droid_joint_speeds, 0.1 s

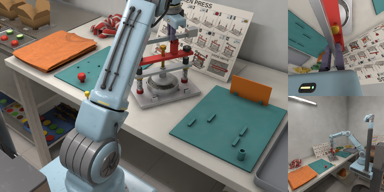R joints -4 37 22 74 -39 86 31, 621 162 1095, 0 -1 -100, 50 87 -1, 12. Torso joints 533. Base. Camera -248 -421 1580, 62 51 -59, 63 -78 -2

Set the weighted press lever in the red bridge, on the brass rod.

[-0.05, 0.07, -0.07, -0.04, 0.06, -0.01, -0.02, 1.00, 0.006, 0.000, 0.000, 0.00]
